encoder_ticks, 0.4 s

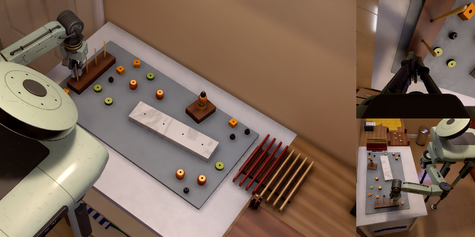R joints -99 103 79 110 -106 -95 -35, 562 305 96, 0 0 -100, 38 -93 0, 4. Torso joints 592. Base. Camera -278 -679 1649, 48 30 -82, 60 -80 6
922,3221,2950,3298,844,963,1651,4,592,0,0,2048

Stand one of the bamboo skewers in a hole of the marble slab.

923,3226,2941,3292,836,955,1652,0,592,0,0,2048
